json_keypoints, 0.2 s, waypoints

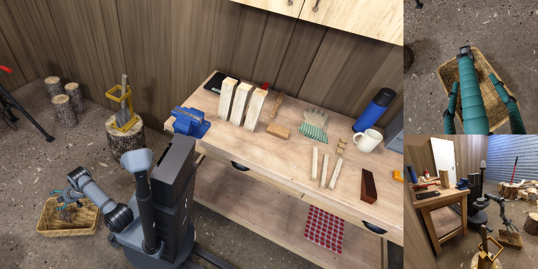R 674 51 272, 71 7 -70, 44 -83 36, 104. Base. Camera -325 523 1753, 18 -67 -72, -94 -34 9
{"arm": {"points": [589.3, 42.5, 356.5, 647.2, 102.3, 250.1, 701.4, -0.4, 294.5]}, "base": [0.0, 0.0, 0.000]}

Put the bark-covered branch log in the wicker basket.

{"done": true}
